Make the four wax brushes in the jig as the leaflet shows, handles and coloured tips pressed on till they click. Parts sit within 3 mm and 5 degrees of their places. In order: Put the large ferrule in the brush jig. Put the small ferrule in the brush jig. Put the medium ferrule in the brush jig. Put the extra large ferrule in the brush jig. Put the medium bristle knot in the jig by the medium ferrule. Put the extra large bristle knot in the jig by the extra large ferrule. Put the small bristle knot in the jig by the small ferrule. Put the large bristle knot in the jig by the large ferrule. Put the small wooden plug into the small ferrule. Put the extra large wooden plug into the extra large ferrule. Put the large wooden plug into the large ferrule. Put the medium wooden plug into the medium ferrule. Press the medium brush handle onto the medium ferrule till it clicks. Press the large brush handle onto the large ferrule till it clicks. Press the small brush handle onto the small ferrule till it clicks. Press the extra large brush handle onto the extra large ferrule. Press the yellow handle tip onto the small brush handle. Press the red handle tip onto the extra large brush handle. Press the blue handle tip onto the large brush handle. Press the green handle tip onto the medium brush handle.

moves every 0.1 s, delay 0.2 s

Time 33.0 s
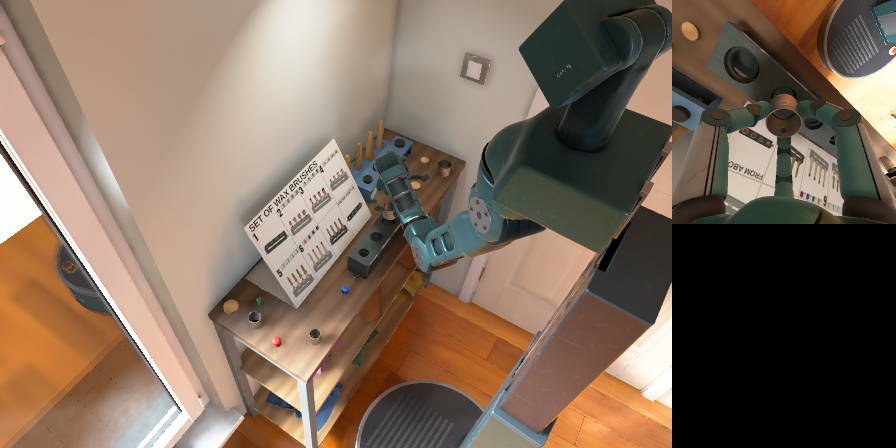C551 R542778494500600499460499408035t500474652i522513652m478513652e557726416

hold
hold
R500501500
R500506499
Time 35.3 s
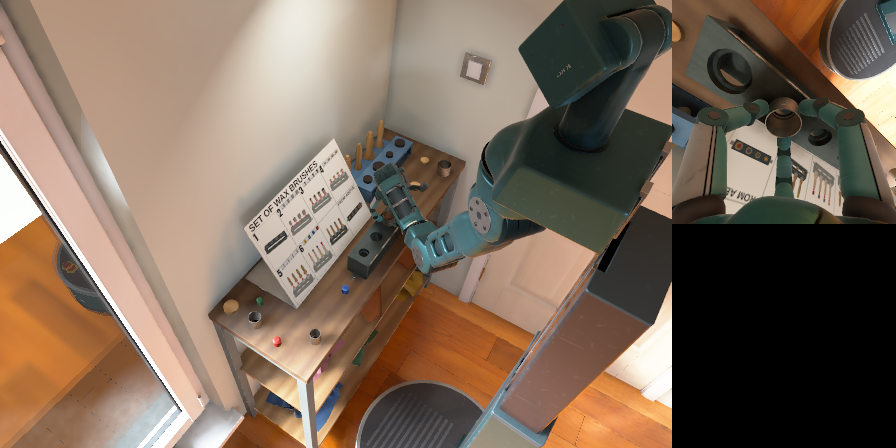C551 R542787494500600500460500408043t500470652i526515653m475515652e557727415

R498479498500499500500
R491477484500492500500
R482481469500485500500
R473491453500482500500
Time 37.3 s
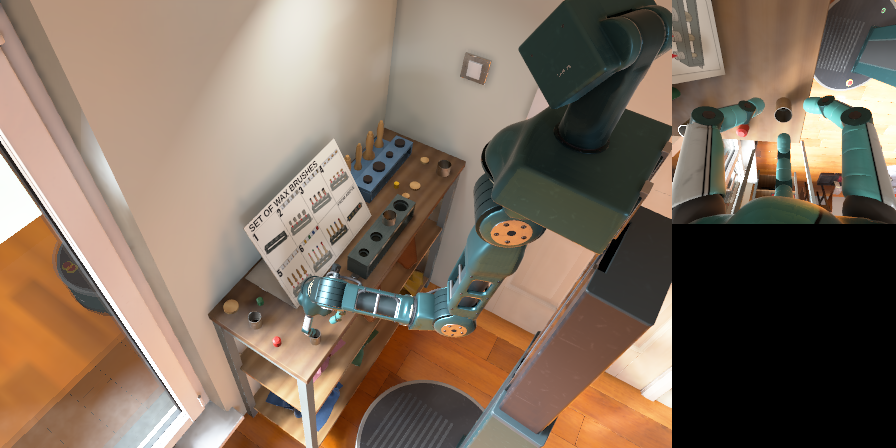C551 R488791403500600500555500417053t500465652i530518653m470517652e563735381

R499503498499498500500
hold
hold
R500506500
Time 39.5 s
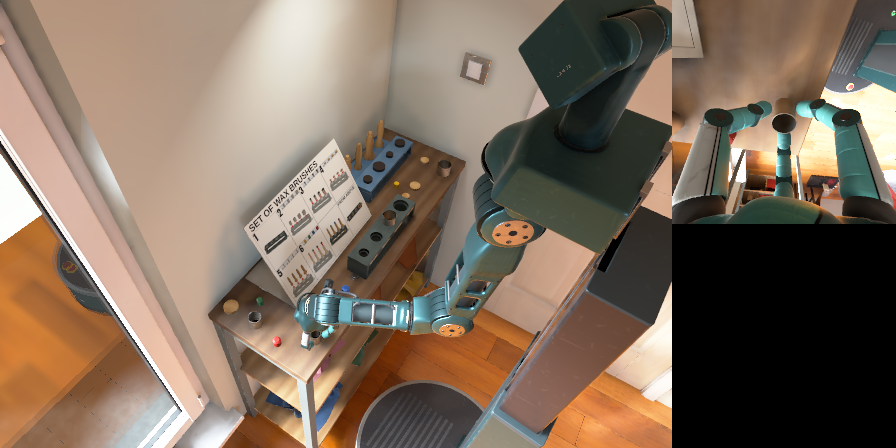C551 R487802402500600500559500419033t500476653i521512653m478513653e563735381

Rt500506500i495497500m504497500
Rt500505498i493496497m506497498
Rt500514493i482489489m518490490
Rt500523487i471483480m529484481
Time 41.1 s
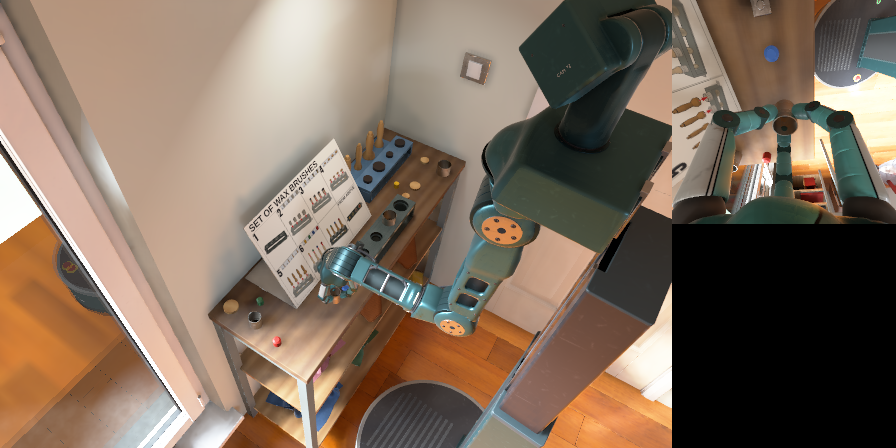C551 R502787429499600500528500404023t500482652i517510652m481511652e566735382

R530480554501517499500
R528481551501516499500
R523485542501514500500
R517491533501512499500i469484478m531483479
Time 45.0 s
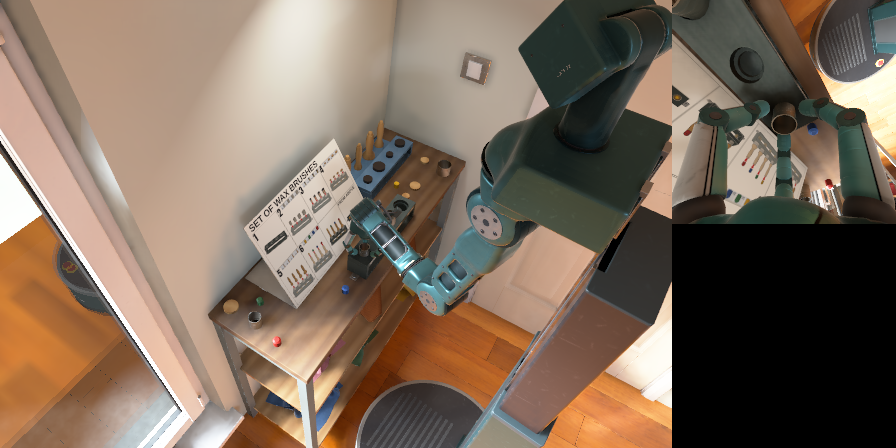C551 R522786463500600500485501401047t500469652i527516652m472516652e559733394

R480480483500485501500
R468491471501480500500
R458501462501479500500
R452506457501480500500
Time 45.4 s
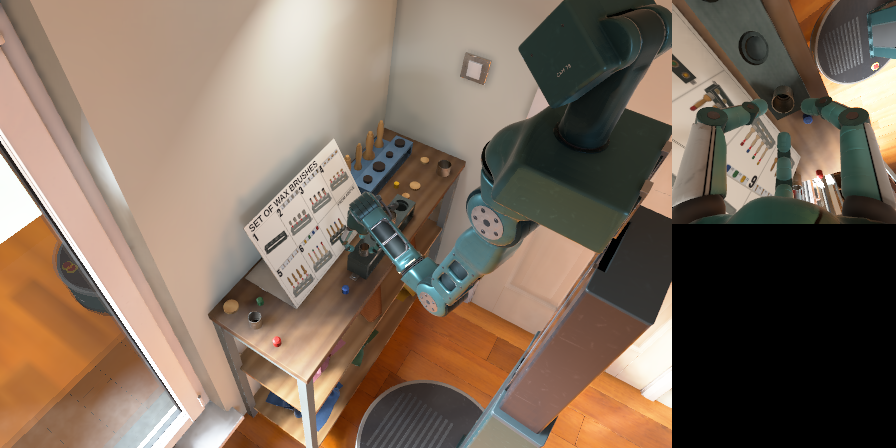C551 R517778459499600501499501400047t500469652i528516652m472516652e559734391

R450507457501481500500
R450506458501481500500
R450505458501480500500
R450504458501480501500
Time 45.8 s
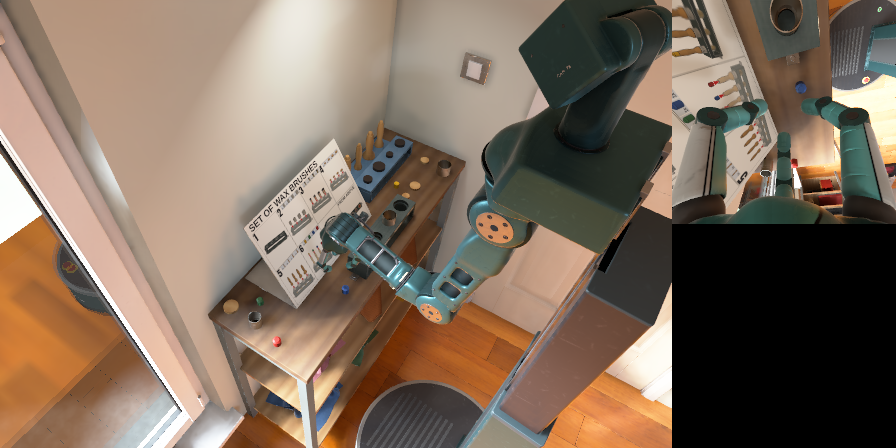C551 R497781442500600503527503404047t500469652i528516652m472516652e556734388

R449505458501480501500
R448506462501481500500
R446508466500481499500
R442511473500481499500
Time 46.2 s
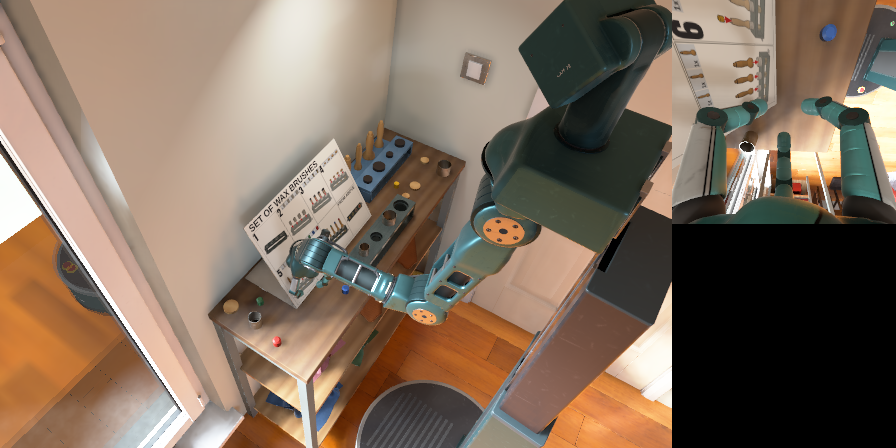C551 R479782427499600505550505413047t500469652i528516652m472516652e550732387

R443514481499481499500
R451516488498483500500
R463516494496485500500
R478513498496489501500
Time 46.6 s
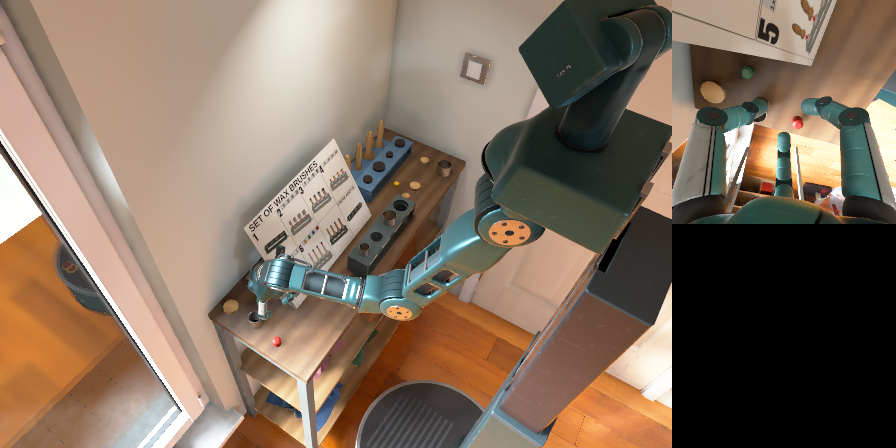C551 R454787415501600505574503432047t500469652i528516652m472516652e529724388

R490509501497492501500
R498506501498496501500
hold
hold
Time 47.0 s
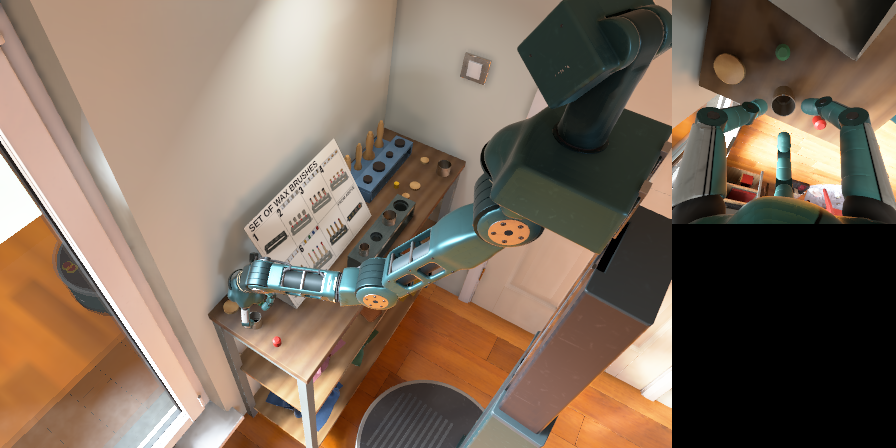C551 R445793414500600501583500444047t500469652i528516652m472516652e523720390

R500500501
hold
hold
R500506501
R500513500
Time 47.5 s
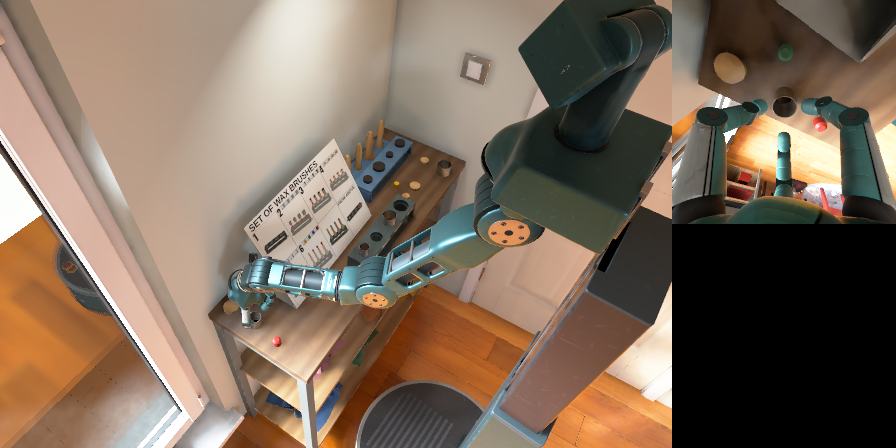C551 R445793414500600500583500444047t500469652i528516652m472516652e523721390

R500518500
R500518500
R500515500
R500510500
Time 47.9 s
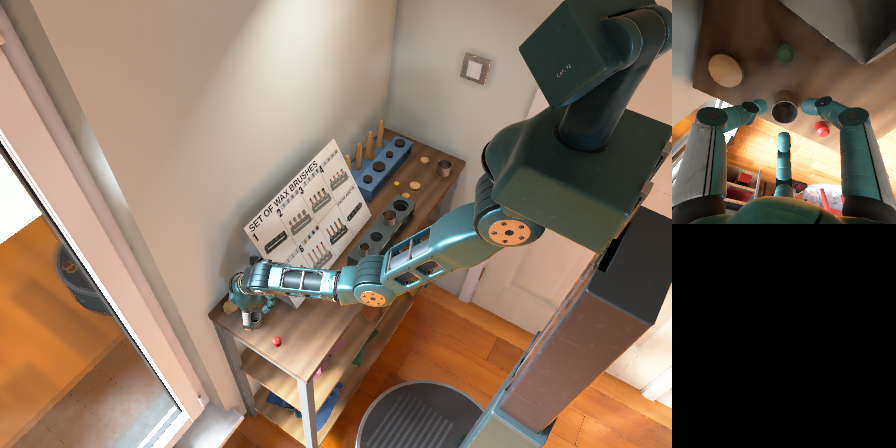C551 R445797414500600500583500444047t500469652i528516652m472516652e522719391

R501506500
R501502500
hold
hold
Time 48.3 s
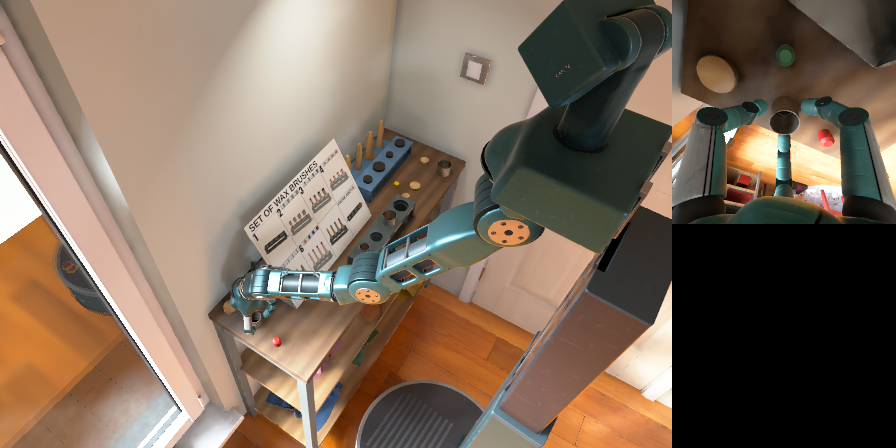C551 R446802414500600500583500444047t500469652i528516652m472516652e519718391

Rt500503500i498499500m502499500
Rt500505500i496498500m504498500
Rt500505500
Rt500505500i496498500m504498500
Rt500505500i496498500m504498500
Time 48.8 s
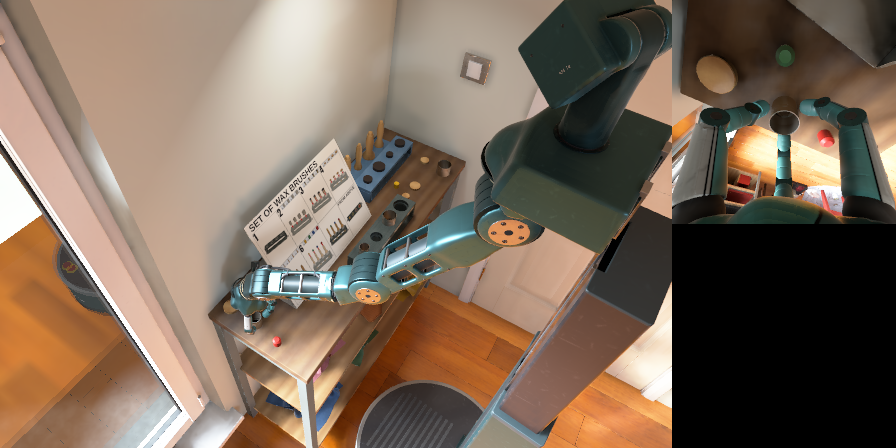C551 R445802414500600500583500444040t500473652i525514652m475514652e519718391

Rt500505500i496498500
Rt500505500i496498500m504498500
Rt500505498i494496498m506497498
Rt500514493i482490490m518490491
Rt500522488i471484482m528484483
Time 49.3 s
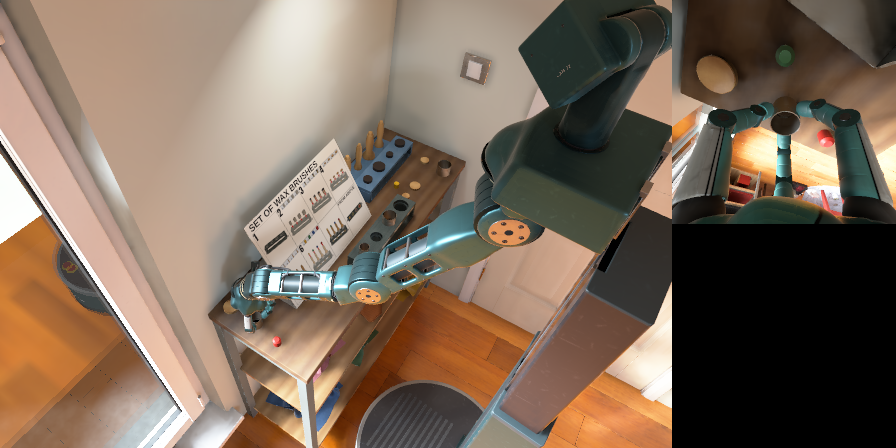C551 R445802414500600500583500444033t500478653i522513653m478513653e519718391

R500499500t500524487i469482480m530483480
R501491500502501499500
R505482500504504499500
R518474502506508500500
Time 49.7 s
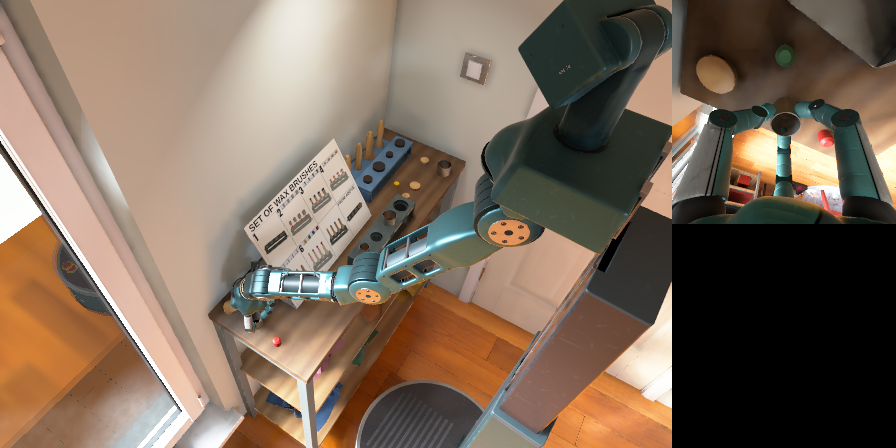C551 R446802414500600500583500444029t500480652i521512652m479512652e520718391

R534470504507512501500
R548470511505514501500
R555473519502516501500
R557477529499516501500
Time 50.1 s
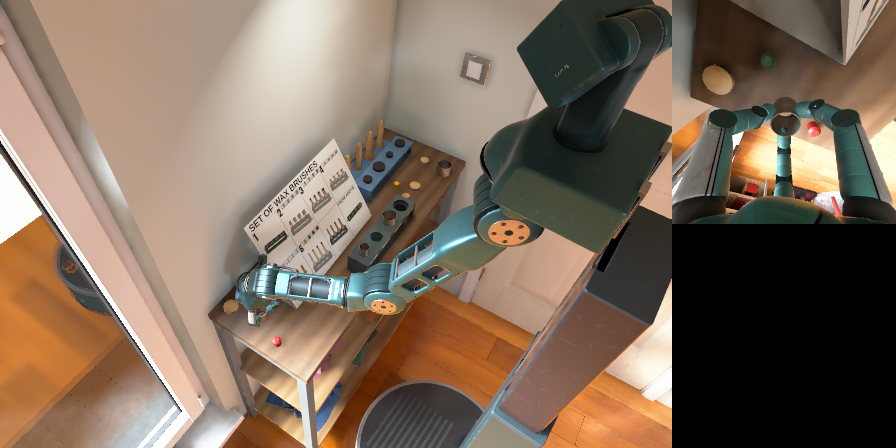C551 R455791416500600509575506434029t500480652i521512652m479512651e535728387

R554481536498515501500
R551484542497515500500
R549486545497515500500
R548486547498515500500
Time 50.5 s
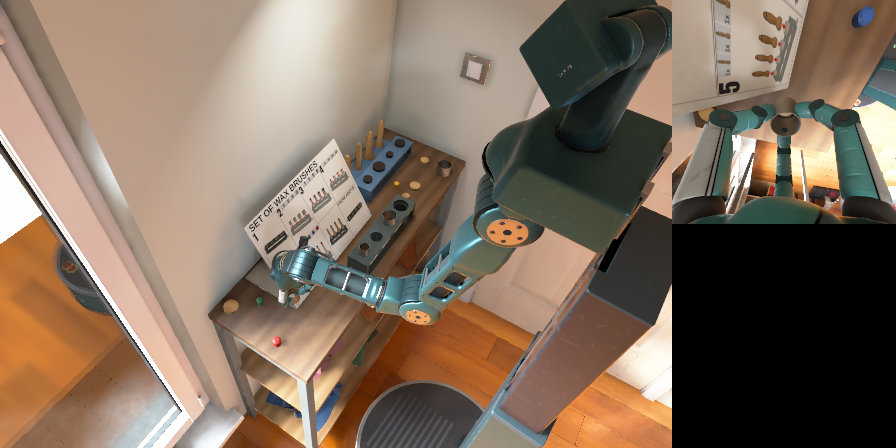C551 R475782425499600508561507421029t500480652i521512652m479512651e549732387

R548486547498516500500
R548486547498516500500
R548487547498516500500
R548490547499516499500
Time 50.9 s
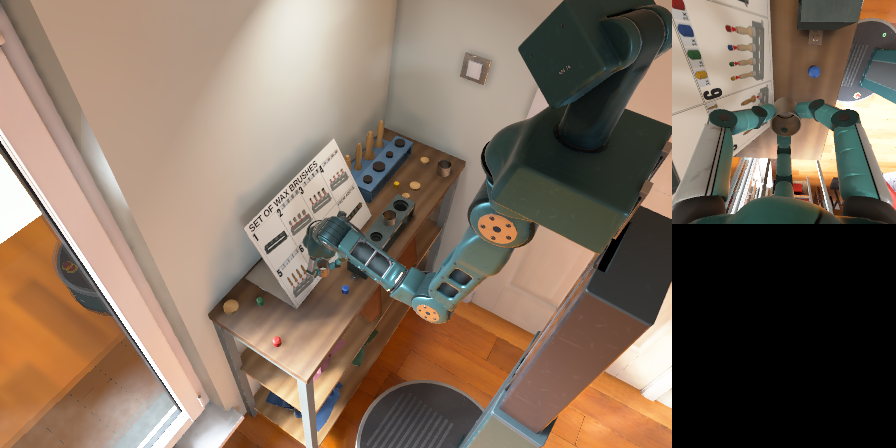C551 R497776446499600504540504408029t500480652i521512652m479512651e557733390

R548493546499516499500
R546499544499515499500
R544503542499515500500i470484481m530484481
R536507534499514499500i470484481m530484481
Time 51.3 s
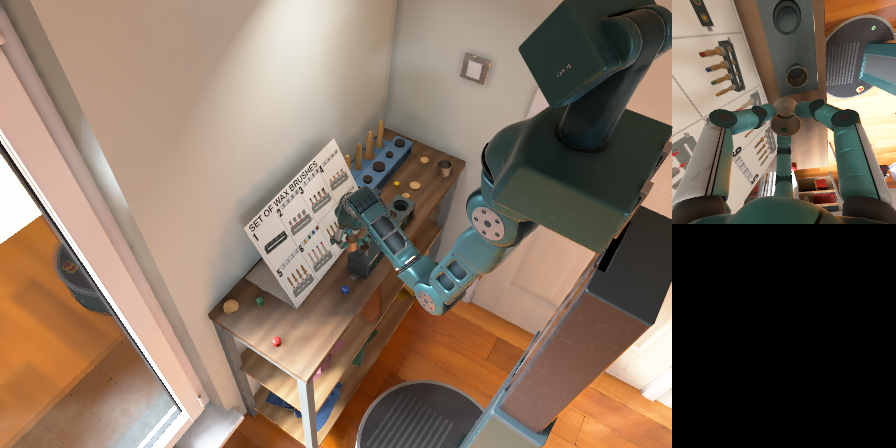C551 R517772464499600501519501402029t500480652i521512652m479512651e559733396

R526509526500513499500t500522488i470484481m530484481
R515510515500510499500i469484480m530484481
R507509507501508500500i469484480m530484481
R502508502501505500500i469484480m530484481
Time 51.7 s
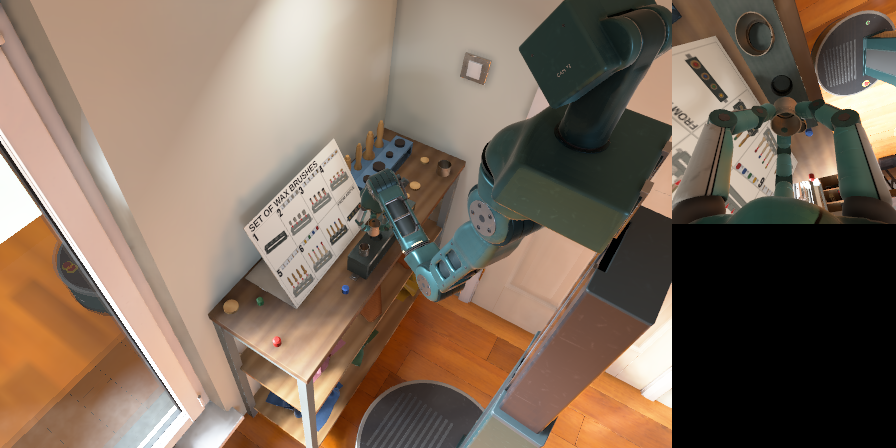C551 R531775477499600499499499400029t500480651i521512652m479512651e559731402

R501508500i469484480m530484481
R500505500i469484480m530484481
Ri469484480m530484481
Ri469484480m530484481
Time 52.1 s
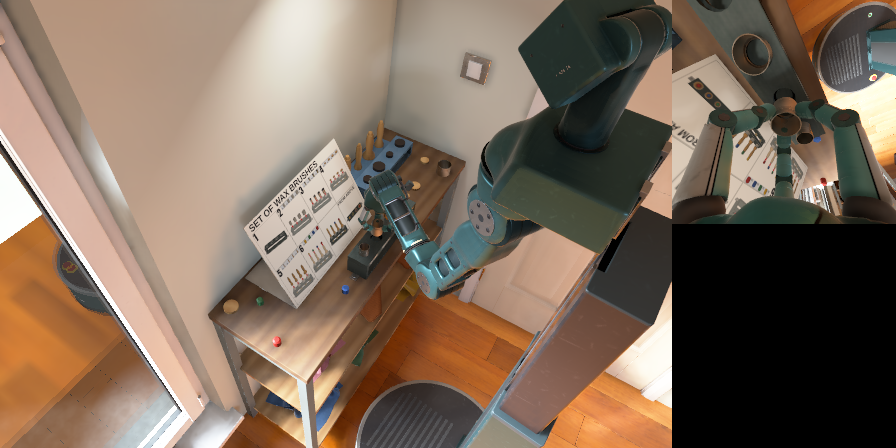C551 R532778478499600500494500400029t500480651i521512652m479512651e559732402

Ri469484480m530484481
Ri469484480m530484481
Ri469484480m530484481
R500501500i469484480m530484481
R501506501i469484480m530484481
R501511502500500499500i469484480m530484480
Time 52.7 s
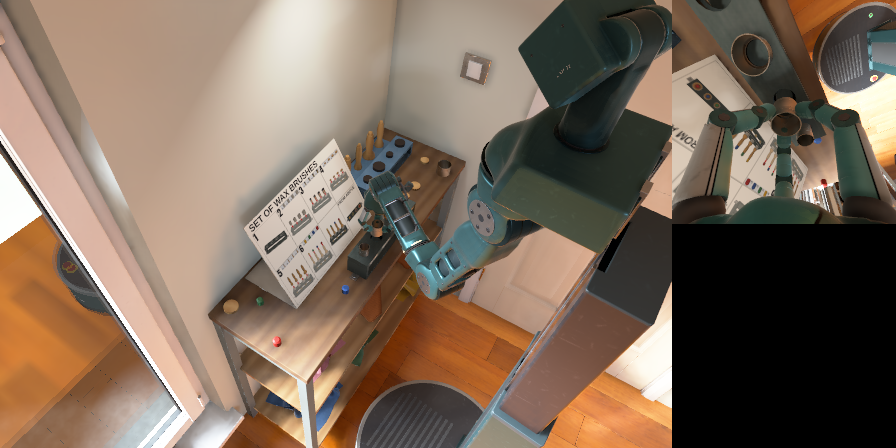C551 R532779478500600500494500400029t500480651i521512652m479512651e559732402

R500513501i469485480m530484480
R499512501i469485480m530484481
R500511500i469485480m530484481
R501509500i469485480m530484481
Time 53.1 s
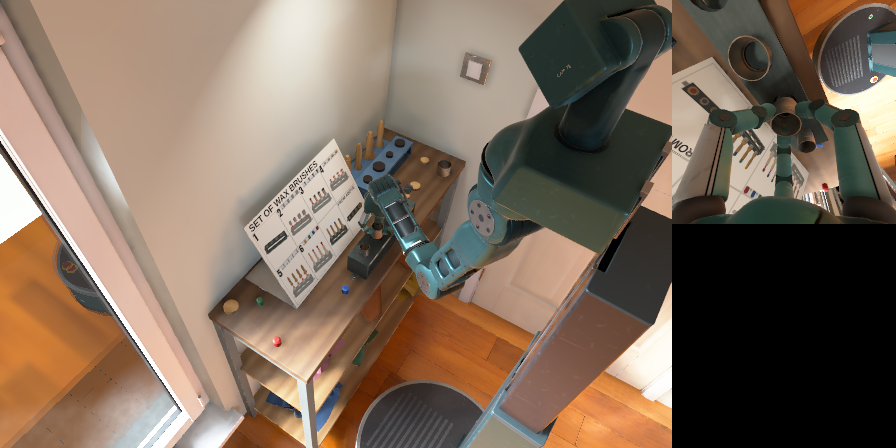C551 R532782479500600500494500400029t500480651i521512652m479512651e559731402

R501509500i469485480m530484481
R500508500i469485480m530484481
R500505500i469485480m530485481
Ri469485480m530485481
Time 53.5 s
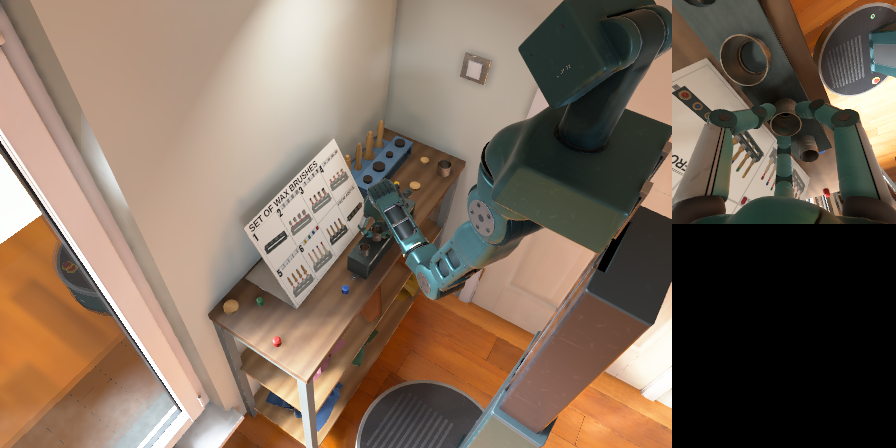C551 R532786479500600500494500400029t500480651i521512652m479512651e559732402

Ri469485480m530485481
Ri469485480m531485481
Rt500517492i476488487m524488487
Rt500506498i491496497m509496497
R500500500t500499500i500500501m499500500
Rt500499500i501500500
Rt500499500i501501500m499501500
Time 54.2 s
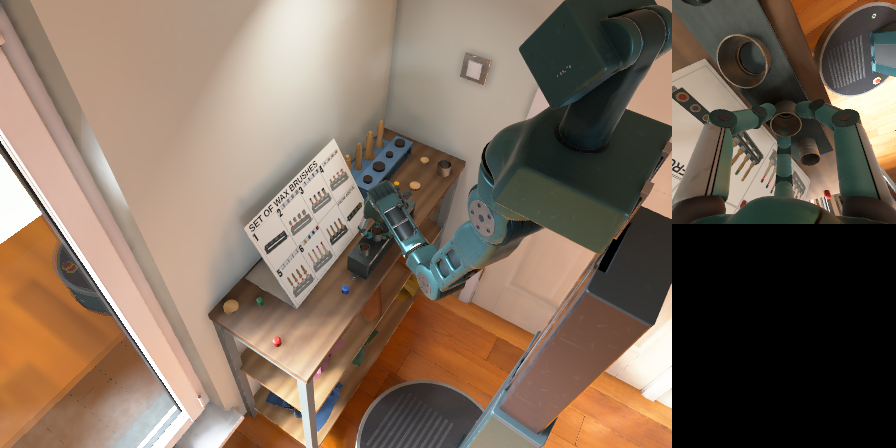C551 R532787479500600500494500400030t500480652i521512652m479512652e559732402

Rt500498499i501501499m499501499
Rt500493500i504503500m495503500
R500498499t500486500i511506499m489506500
R500495500i509505500
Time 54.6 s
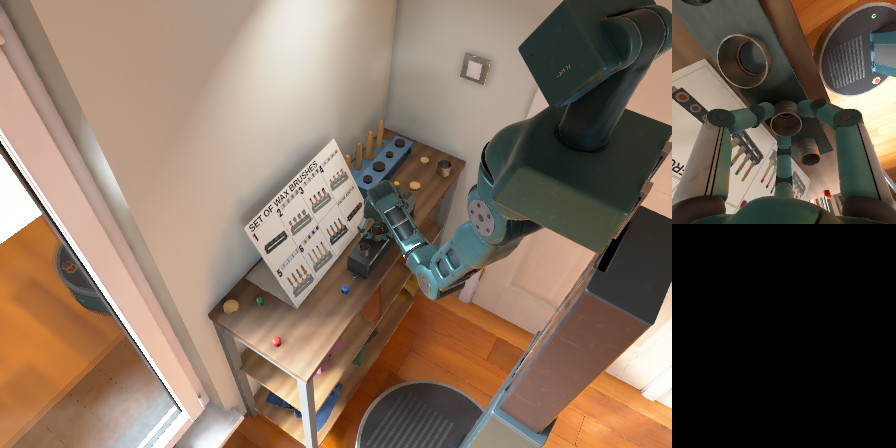C551 R532787479500600500494500400035t500476652i523513652m477514651e559732402

R499488500t500492500m495503500
R502480499500501500500m499501501
R516474495500507500500
R533474489499514500500
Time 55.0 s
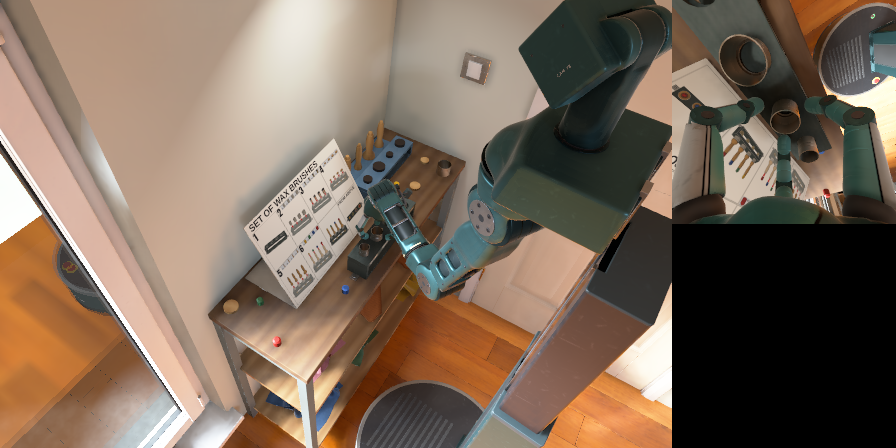C551 R532784479500600500494500400058t500463652i532519652m467519652e559732402

R549481484499517500500
R560490480500518500500
R565494478500519500500
R565494478500519500500
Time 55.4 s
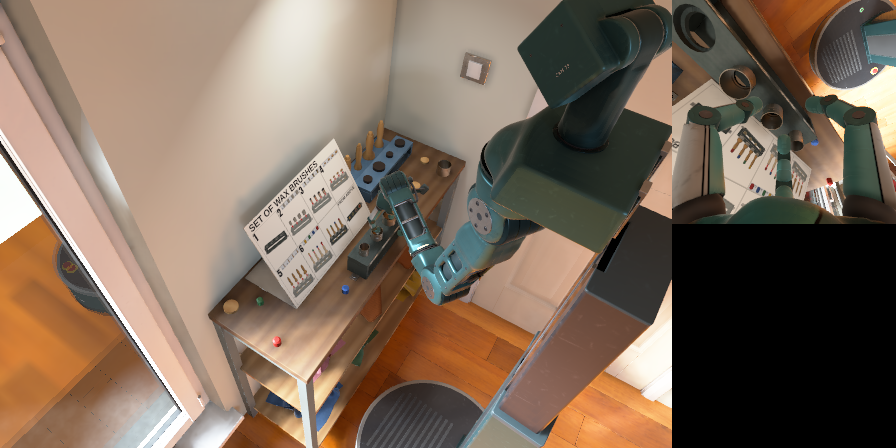C551 R543775475500600500478500402059t500462652i533519652m467519653e563733398

R564494478499519499500
R564495478499519499500
R562495480499518499500
R557496481500517499500
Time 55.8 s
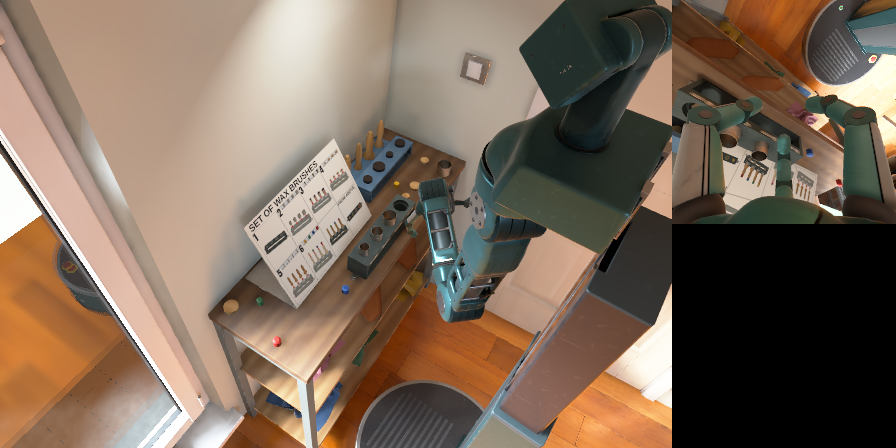C551 R570773466499600500453500412059t500462652i533519652m467519653e569735387

R544497486500513499500
R530499490499509499500
R516499496
R505500499500502499500
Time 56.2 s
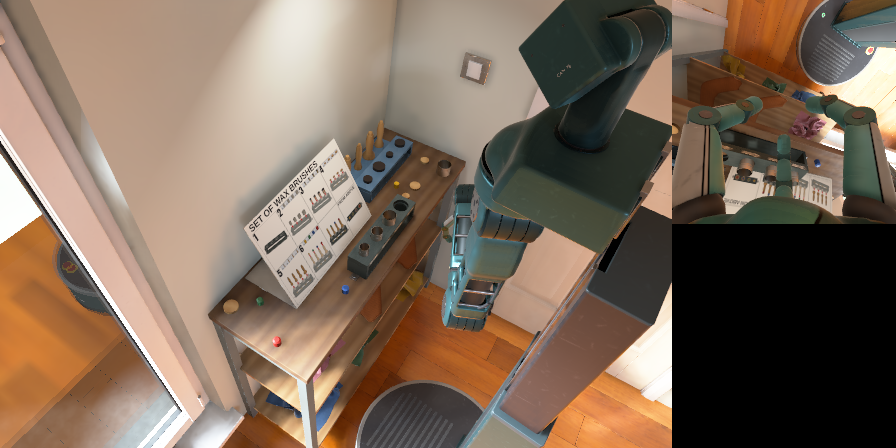C551 R592771458499600500434499425059t500462652i533519652m467519653e570735383

R500500500
hold
hold
B500500503
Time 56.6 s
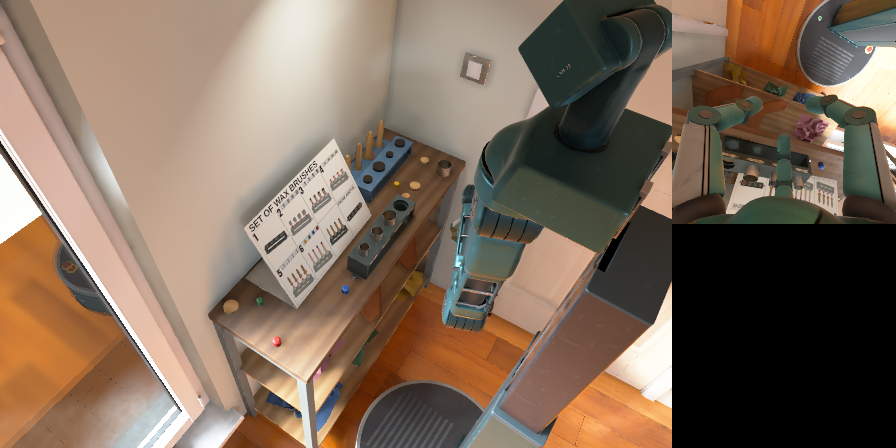C551 R596771456499600500431500428059t500462652i533519652m467519653e570735383

B500500509
B500500516
B500500523
B500500529
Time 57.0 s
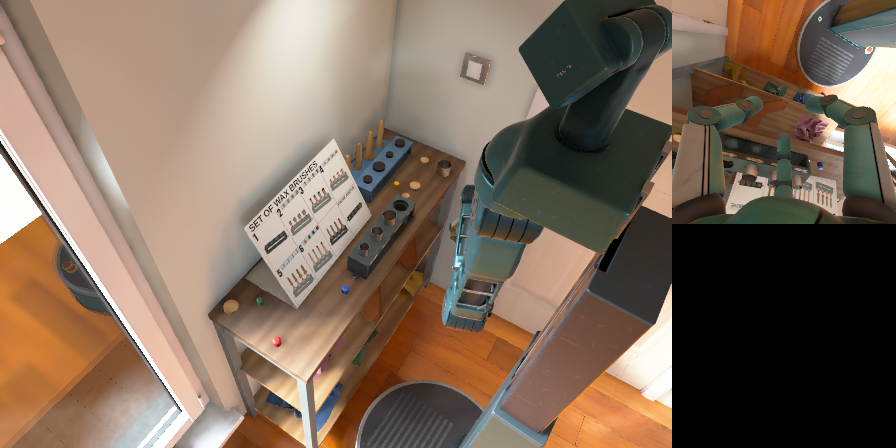C551 R594771457500600500432500426059t500462652i533519652m467519653e570735383

B500500536
B500500542
B500500548
R499500500 B500500553
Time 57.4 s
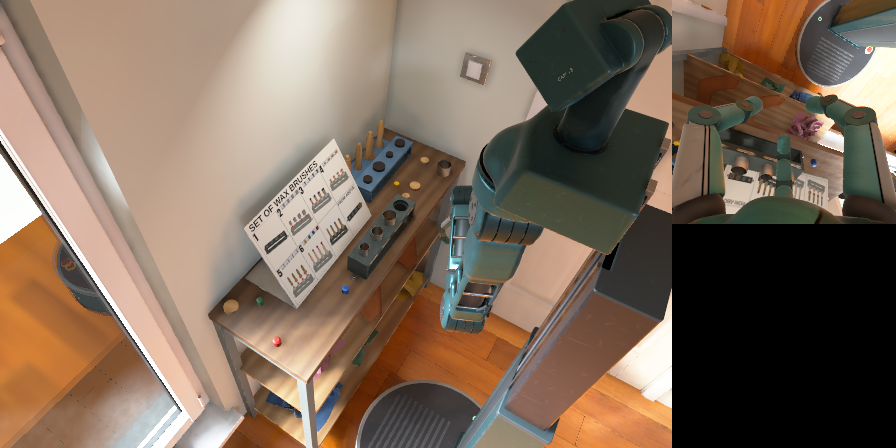C551 R585771457500600500440500420059t500462652i533519652m467519653e569735381

B500500558
B500500563
R500500500500499500500 B500500568
B500500573
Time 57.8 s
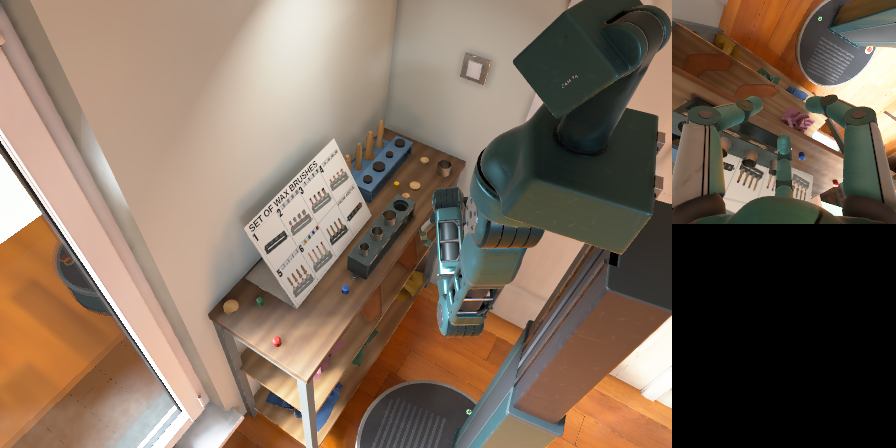C551 R571771456500600500453500411059t500462652i533519652m467519653e567735378

B500500577
B500500580
R500500499 B500500582
B500500585
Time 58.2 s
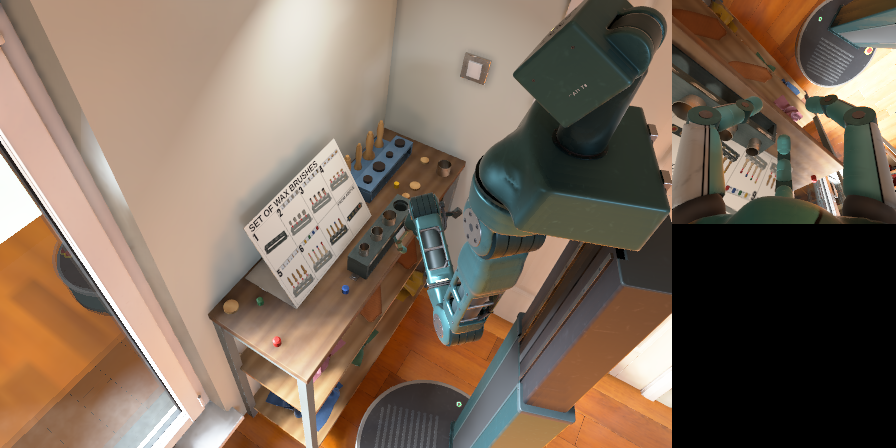C551 R555771452500600500472500404059t500462652i533519652m467519653e565735375

B500500587
B500500590
B500500591
B500500591
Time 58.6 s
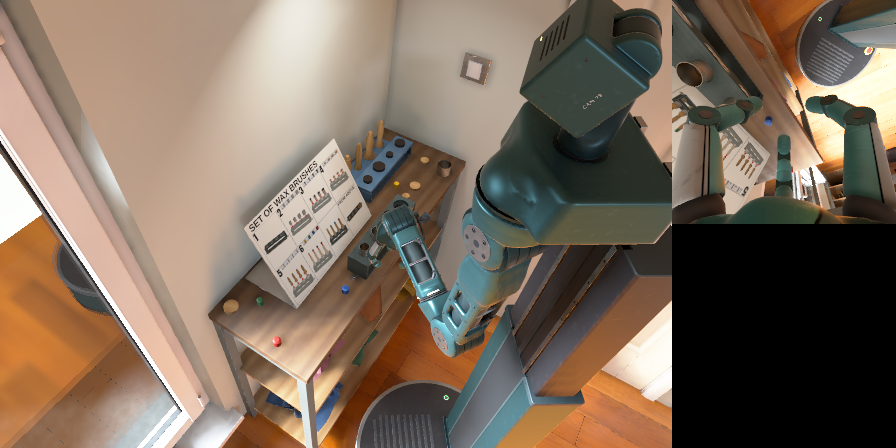C551 R533771440500600500499500400059t500462652i533519652m467519653e564735368

B500500591
B500500591
B500500590
B500500588
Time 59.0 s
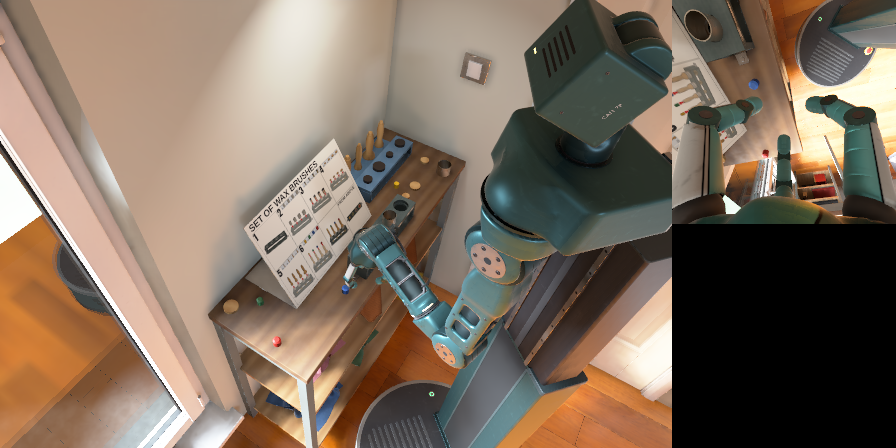C551 R518771426500600500521500402059t500462652i533519652m467519653e564735364

B500500586
B500500584
B500500581
B500500578
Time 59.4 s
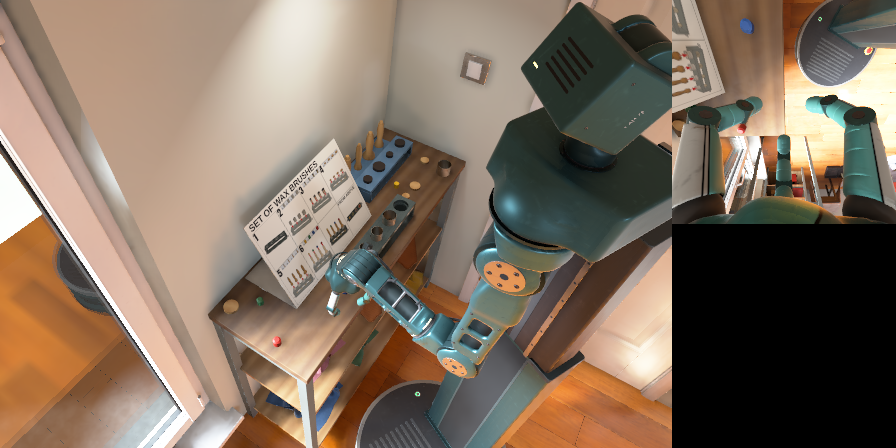C551 R505771405500600500548500412059t500462652i533519652m467519653e567735358

B500500574
B500500570
B500500565
B500500560
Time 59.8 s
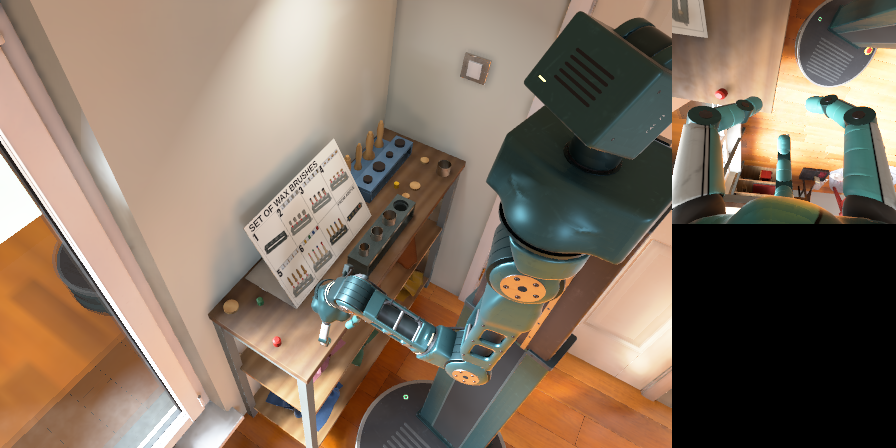C551 R499771389500600500563500423059t500462652i533519652m467519653e568735355

B500500555
B500500550
B500500544
B500500537
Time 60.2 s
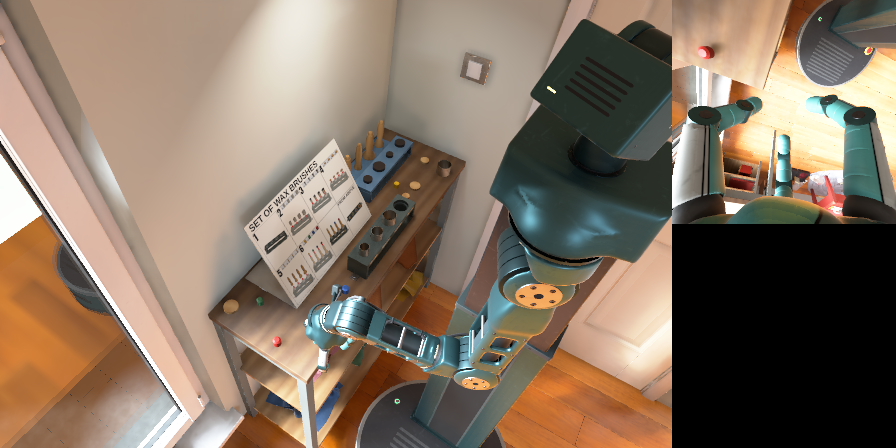C551 R496771373500600500577500436059t500462652i533519652m467519653e571735352

R500500501 B500500530
B500500524
B500500518
R499500501500501500500 B500500512
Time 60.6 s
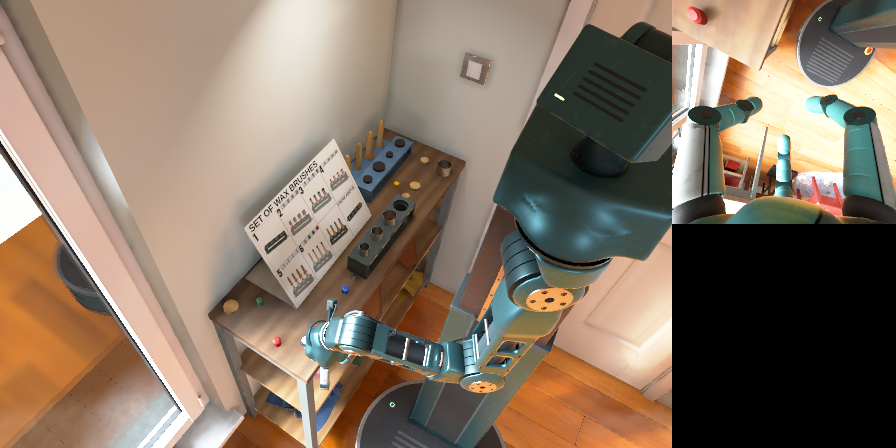C551 R496771365500600500582500443059t500462652i533519652m467519653e573735351

hold
R500500500 B495500501
B488500499
B478500499
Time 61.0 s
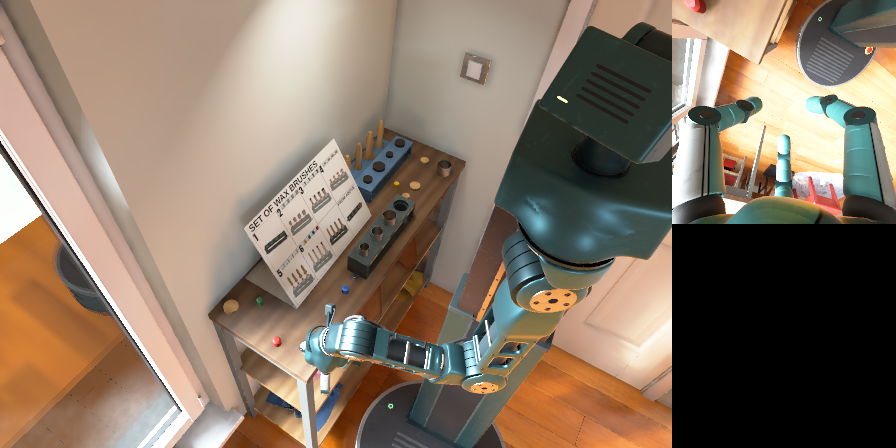C551 R496771364500600500583500444059t500462652i533519652m467519653e573735351

B469500499
B459500500
B452500500
B445500500
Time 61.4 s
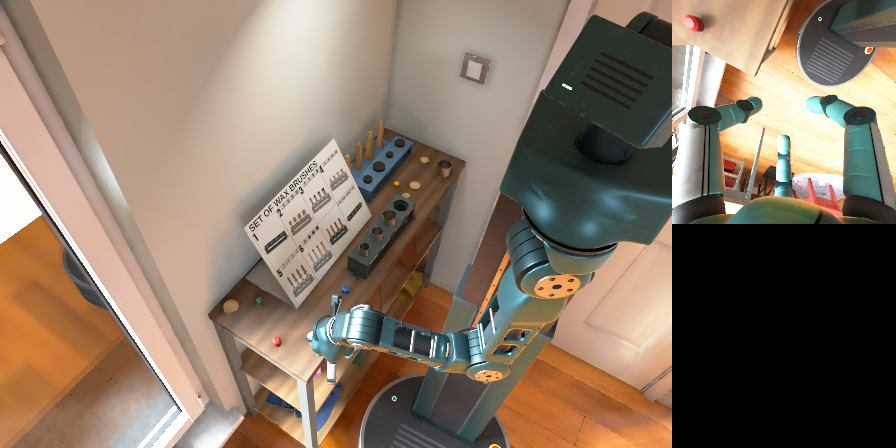C551 R502771374500600500583500444059t500462652i533519652m467519653e579735361

B439500500
B433500500
B429500500
B427500500
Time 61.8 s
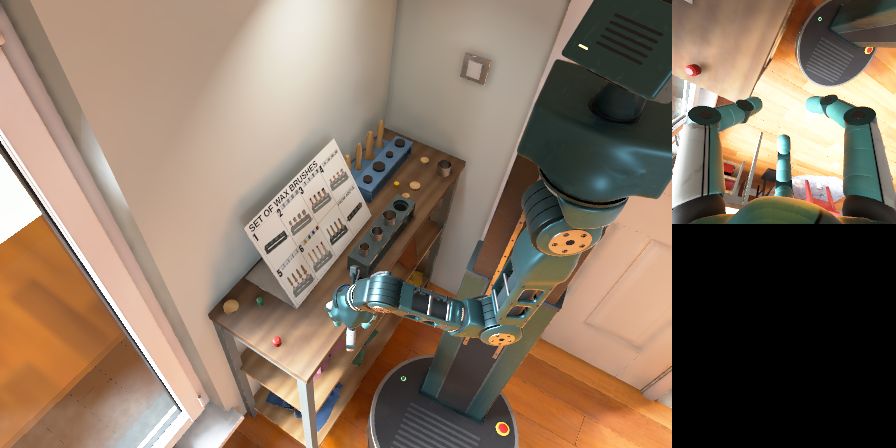C551 R514771395500600500583500444059t500462652i533519652m467519653e591735382

B426500500
B426500500
B427500500
B430500500
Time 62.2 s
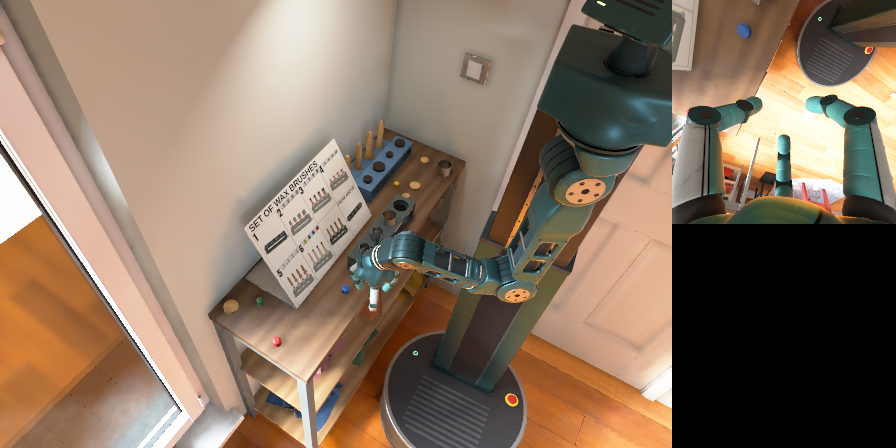C551 R527771419500600500583500444059t500462652i533519652m467519653e601735402

B433500500
B437500500
B443500500
B450500500
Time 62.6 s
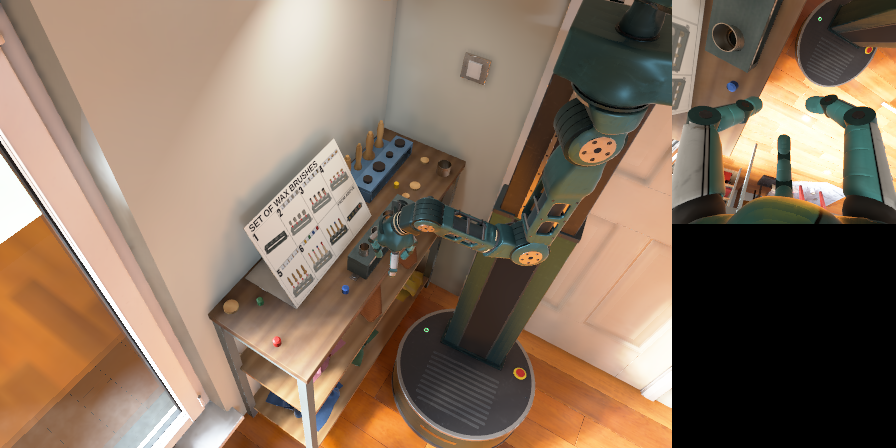C551 R542771447500600500583500444059t500462652i533519652m467519653e618735433

B458500500
B466500500
B476500500
B485500500
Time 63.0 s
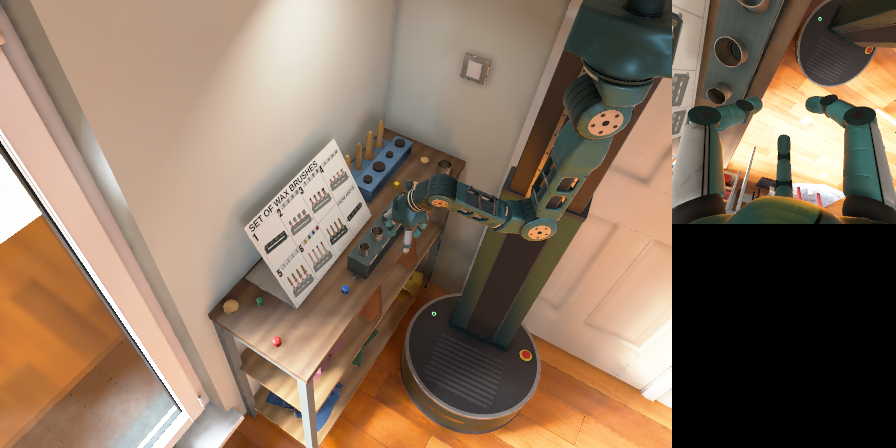C551 R550771463500600499583500444059t500462652i533519652m467519653e627735449

hold
B499500492
B500500480
B500500464
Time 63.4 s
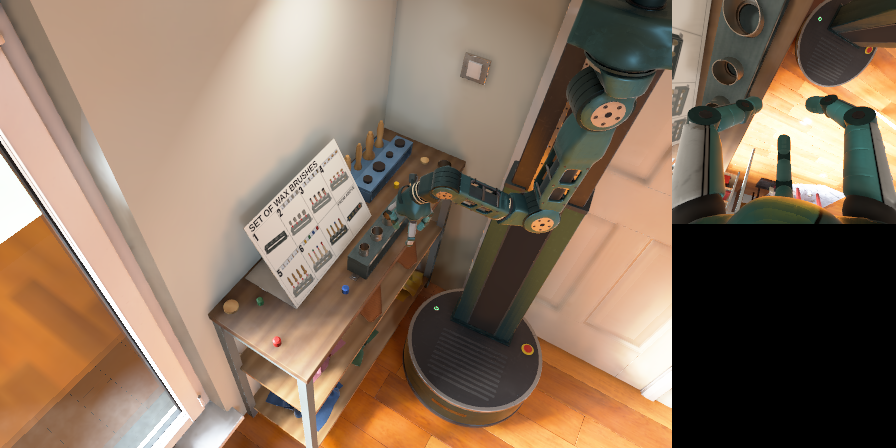C551 R552771466500600500583500444059t500462652i533519652m467519653e629735453

R500500502 B500500451
B500500439
B500500431
B500500425
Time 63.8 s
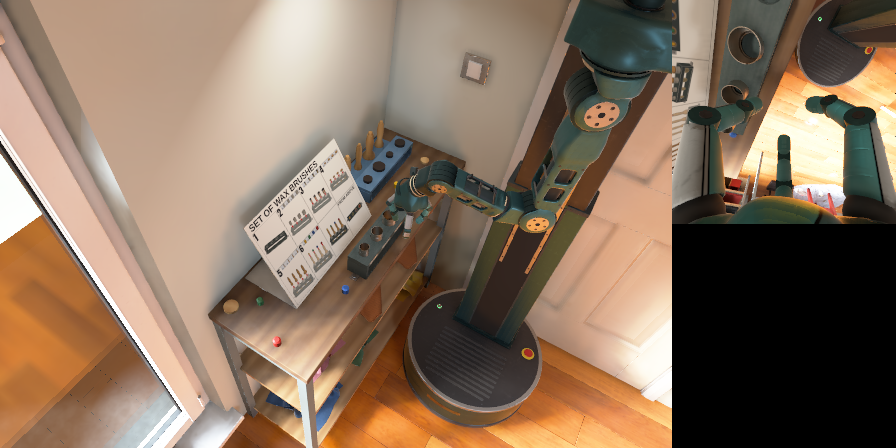C551 R552771475500600500576500435059t500462652i533519652m467519653e627735454

B500500422
R500499500 B500500420
B500500423
B500500428
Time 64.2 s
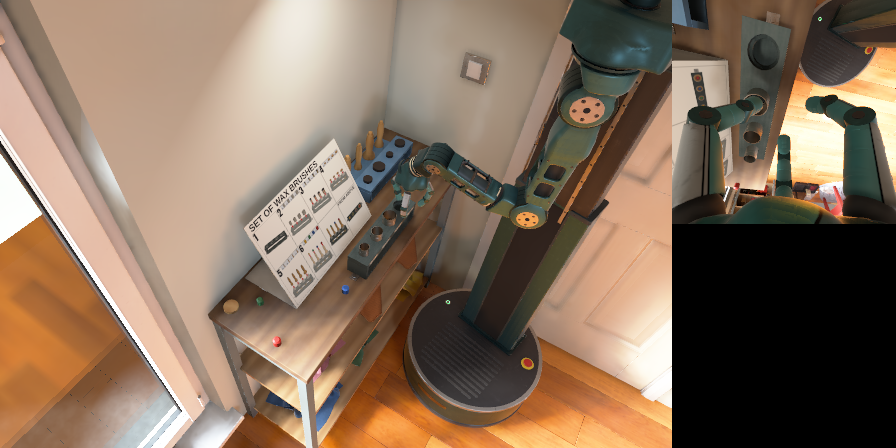C551 R556771497500600500558500419059t500462652i533519652m467519653e624735458

B500500436
B500500446
B500500458
R500500499 B500500472
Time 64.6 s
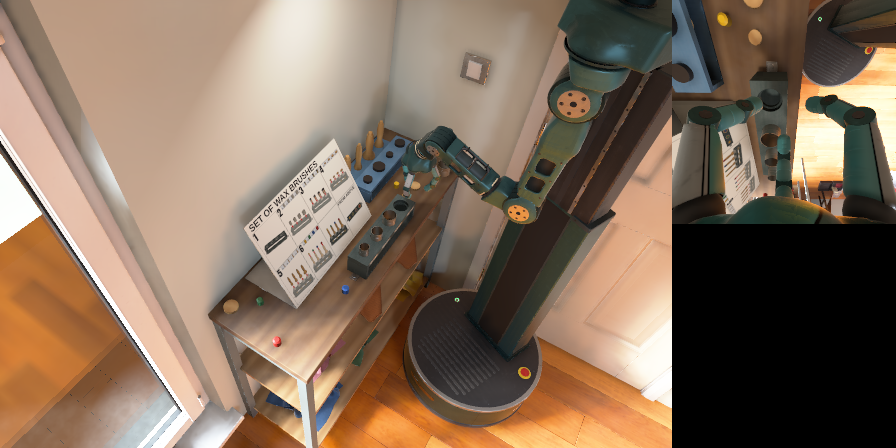C551 R563771513500600500542500409059t500462652i533519652m467519653e622735462

R500500499 B500500487
hold
R500500499
hold
